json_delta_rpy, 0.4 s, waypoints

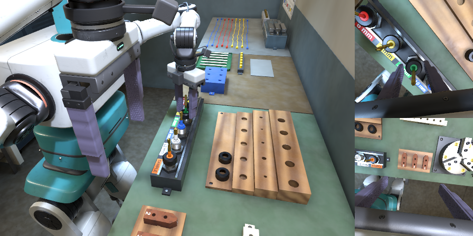R 307 -256 328, 0 0 -100, 0 -100 0, 128. L 315 181 101, 1 0 -100, 85 -53 0, 50. Base. Camera 479 -535 581, -22 79 -57, 97 25 -2

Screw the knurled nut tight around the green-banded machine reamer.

{"right": {"position": {"x": -0.2, "y": -0.1, "z": -0.3}}, "left": {"position": {"x": -0.1, "y": -0.1, "z": 0.0}, "rotation": {"roll": -0.2, "pitch": 0.4, "yaw": 51.2}}, "base": {"forward": -0.1, "left": 0.0, "turn_left": 0.0}}
